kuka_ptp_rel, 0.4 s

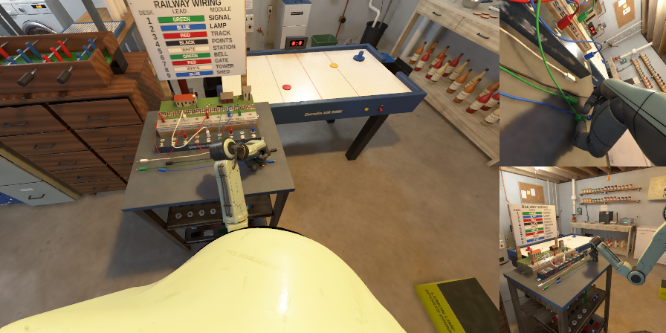R joints -24 14 115 -43 -100 12, 587 68 8, -1 -42 -91, 97 -24 9, 8, tips 22 37 129, 24 76 131, 7 52 89, -13 48 80. Torso joints 548. Base. Camera 101 15 668, 57 12 -81, 20 -98 0

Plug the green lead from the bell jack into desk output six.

PTP_REL {A1 -2.40, A2 -2.72, A3 3.38, A4 -1.55, A5 -1.30, A6 1.02}
SET_index({index_x 0.0, index_y 0.0, index_z -1.1})
